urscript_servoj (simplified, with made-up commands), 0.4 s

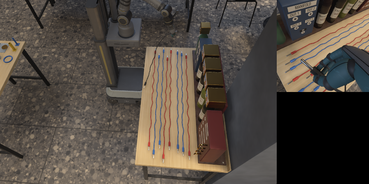R joints 10 4 -11 112 2 50 54, 439 -107 305, 5 52 -85, 33 -82 -47, 9, tips 13 29 103, 18 51 105, 3 52 105. Torso joints 576. Base. Camera 348 -1373 1476, -9 52 -85, 99 9 -5
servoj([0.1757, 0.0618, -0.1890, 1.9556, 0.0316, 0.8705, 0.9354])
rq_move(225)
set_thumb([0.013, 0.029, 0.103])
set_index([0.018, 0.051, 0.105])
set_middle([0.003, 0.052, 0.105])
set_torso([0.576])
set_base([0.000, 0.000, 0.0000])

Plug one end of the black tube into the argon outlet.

servoj([0.0864, 0.3948, -0.1542, 1.4899, 0.0479, 1.1230, 1.3697])
rq_move(255)
set_thumb([0.015, 0.045, 0.097])
set_index([0.017, 0.039, 0.100])
set_middle([0.004, 0.046, 0.103])
